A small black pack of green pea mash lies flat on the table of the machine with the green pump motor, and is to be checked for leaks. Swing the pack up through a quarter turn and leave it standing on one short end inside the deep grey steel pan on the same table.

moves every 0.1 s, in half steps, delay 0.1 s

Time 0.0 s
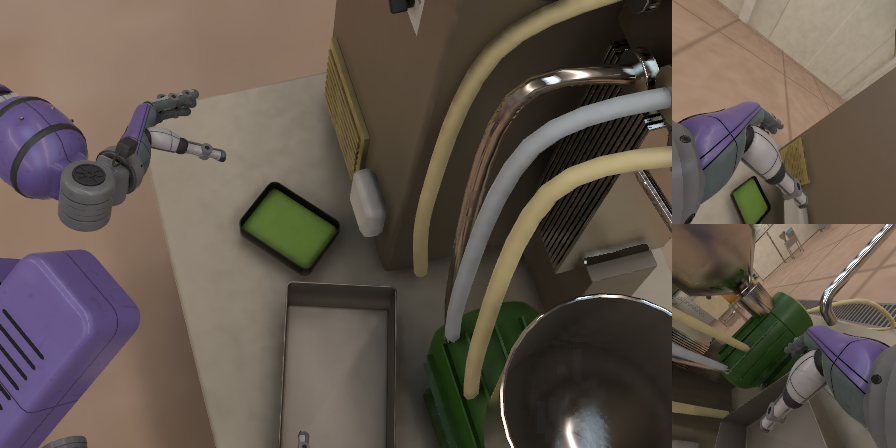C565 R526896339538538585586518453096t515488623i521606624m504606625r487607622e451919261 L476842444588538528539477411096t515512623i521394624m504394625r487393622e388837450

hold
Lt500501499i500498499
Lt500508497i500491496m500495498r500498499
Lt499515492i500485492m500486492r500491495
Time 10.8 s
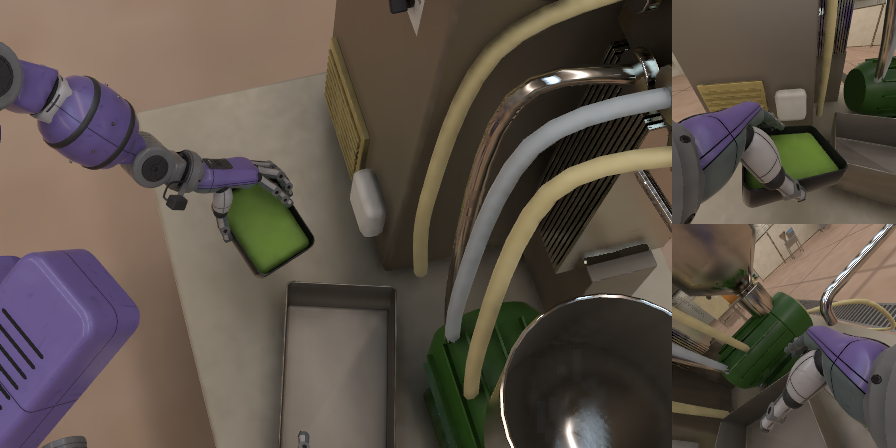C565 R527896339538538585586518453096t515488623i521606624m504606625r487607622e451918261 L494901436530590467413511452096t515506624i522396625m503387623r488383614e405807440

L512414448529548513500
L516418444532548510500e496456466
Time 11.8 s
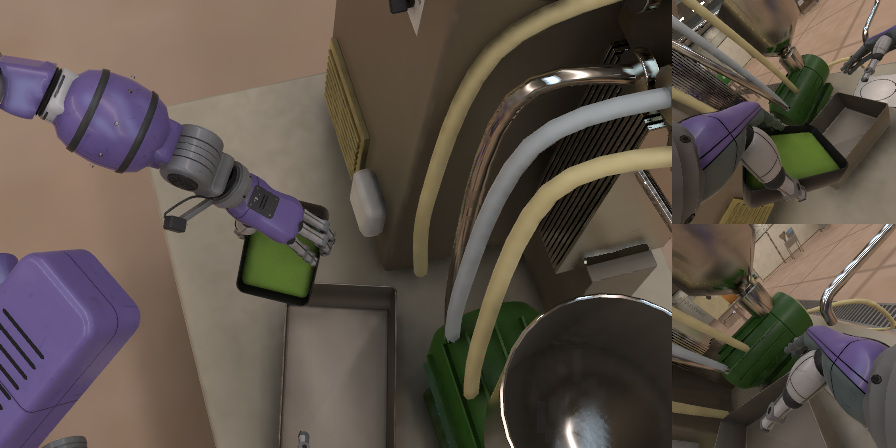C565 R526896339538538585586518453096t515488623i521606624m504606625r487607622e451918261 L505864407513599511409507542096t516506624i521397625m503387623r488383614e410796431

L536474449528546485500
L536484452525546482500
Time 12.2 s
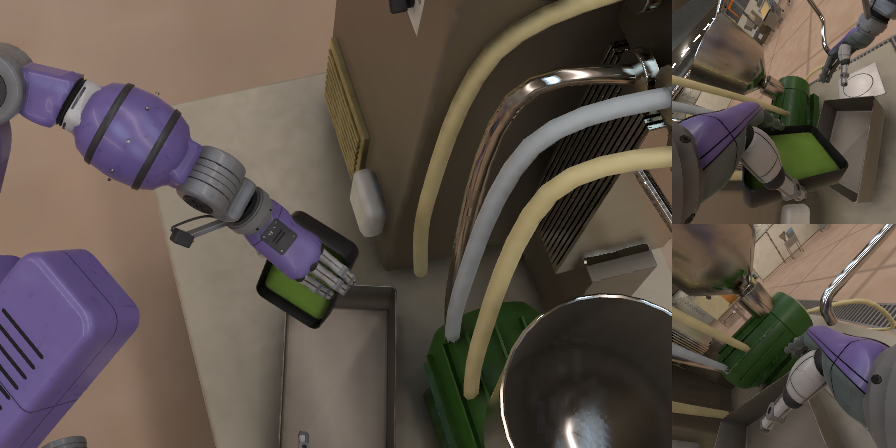C565 R526896339538538584586518453096t515488623i521606624m504606625r487607622e451918261 L513859397530592523430505571096t515507624i521397625m503387623r488383614e418799431

L533512460519546476500
L532520467517546475500i496511503m505521503
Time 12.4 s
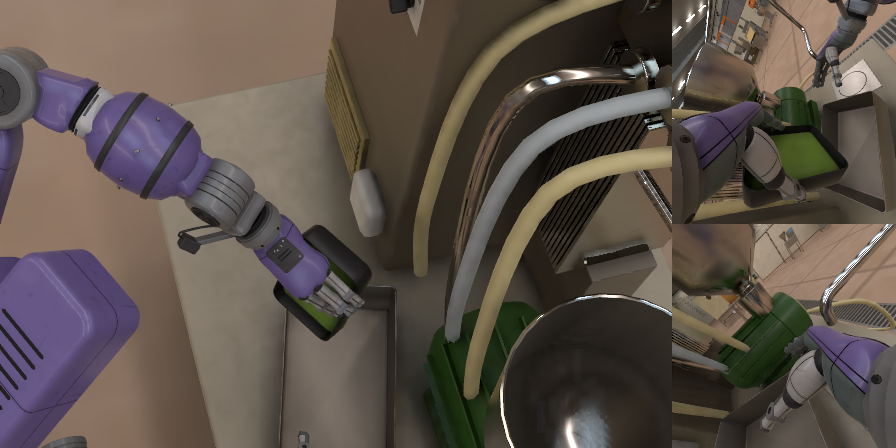C565 R526896339538538585586518453096t515488623i521606624m504606625r487607622e451918261 L518860392542587524444504583096t515507624i521397625m503387623r488383614e422802432

L533526470514544472500
L534538471513546471500
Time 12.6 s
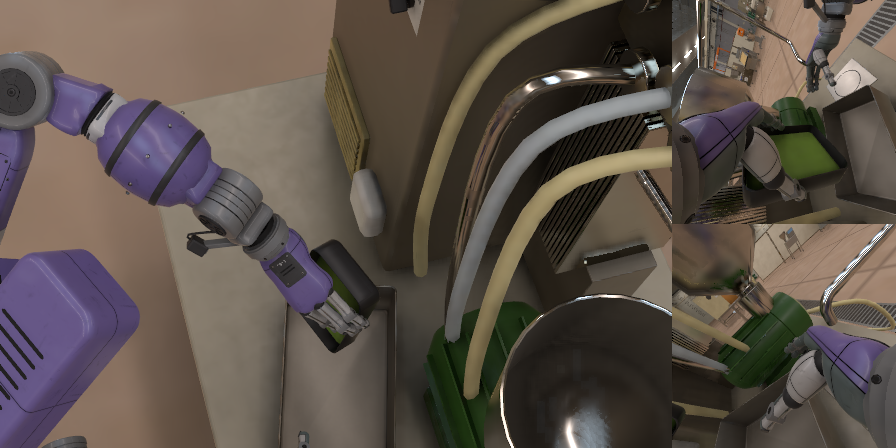C565 R526896339538538585586518453096t515488623i521606624m504606625r487607622e451918261 L522862388554582521459503591096t515507624i522397625m503387623r488383614e425808435

L534550474511546470500
L532568480507538474500
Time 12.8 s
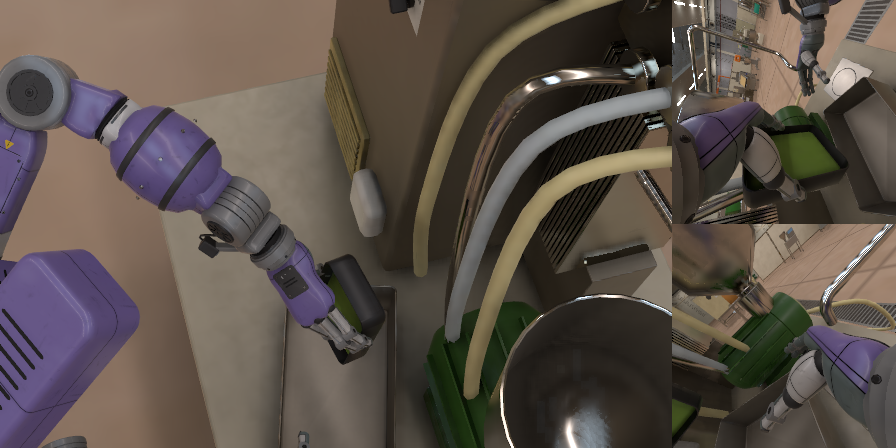C565 R526896339538538585586518453096t515488623i521606624m504606625r487607622e451918261 L526867385565574515476502597096t515507623i522398625m504388624r488383614e429817438

L529586486505526480500
L518604489501516487500
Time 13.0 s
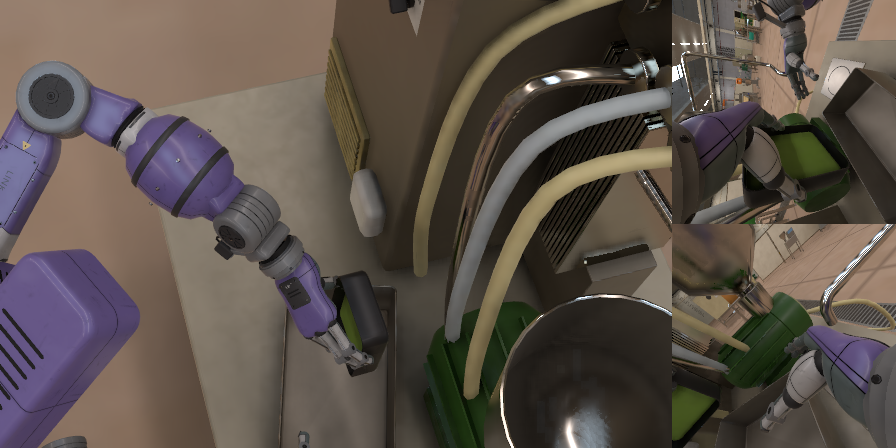C565 R526896339538538584586518453096t515488623i521606624m504606625r487607622e451918261 L530874382573568507489501599096t515507623i522398625m504388624r488383614e433827440

L507604495500506494500
L499606499t498472502i496509502m504520502
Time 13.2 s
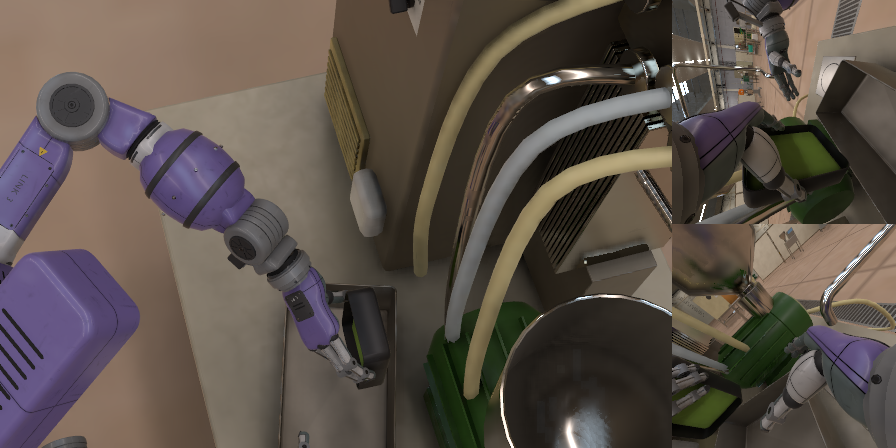C565 R527896339538538584586518453096t515488623i521606624m504606625r487607622e451918261 L532886381575566504493501600096t515507623i522398625m504388624r488383614e435834440

L497608497
L497606497
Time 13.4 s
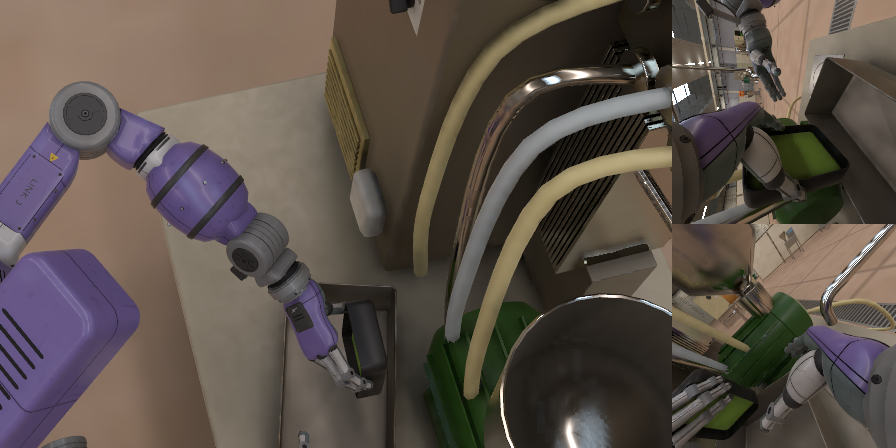C565 R526896339538538585586518453096t515488623i521606624m504606625r487607622e451918261 L532897381576565504493501600096t515507623i522398625m504388624r488383614e438840440

L499592499e513556495
L497576500e507552495
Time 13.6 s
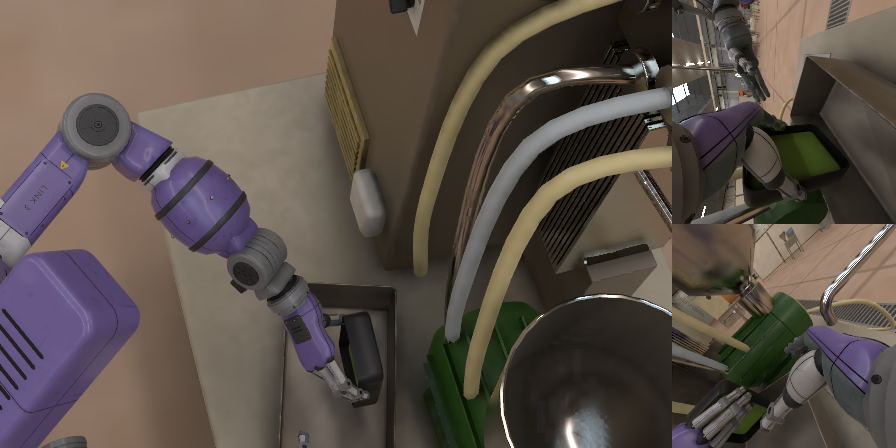C565 R527896339538538584586518453096t515488623i521606624m504606625r487607622e451918261 L532909381576565504493501600096t515507623i522398625m504388624r488383614e439847439

L497566500e504550496
L499548499e500540497
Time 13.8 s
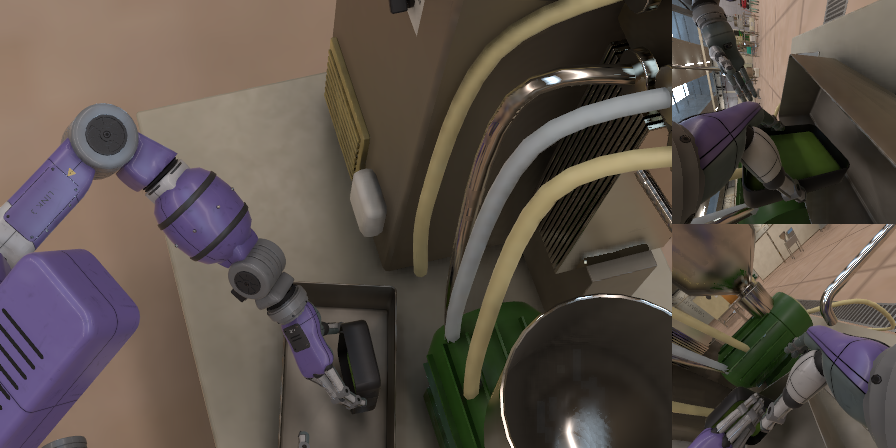C565 R527896339538538585586518453096t515488623i521606624m504606625r487607622e451918261 L532917381576565504493501600096t515507623i522398625m504388624r488383614e440852439

L499532499i495508502e500530497
L500514500e499516499
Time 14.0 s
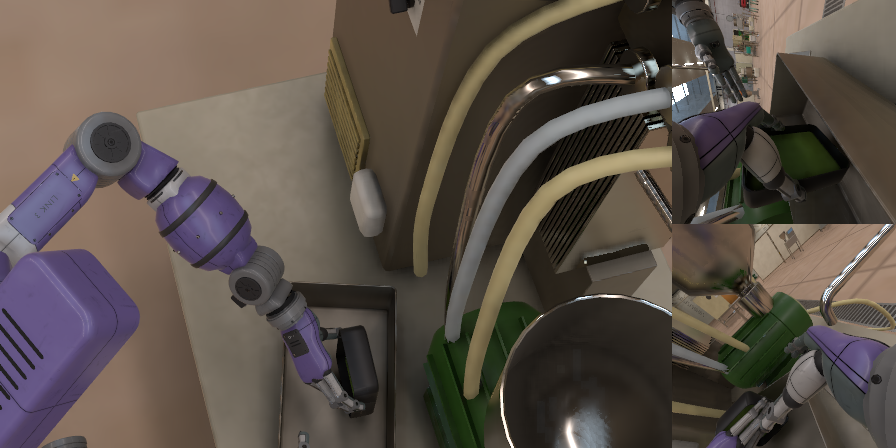C565 R527896339538538585586518453096t515488623i521606624m504606625r487607622e451918261 L531922381576565504493501600096t515507624i522398625m504388624r488383614e440856438

Le500506500
L499500499
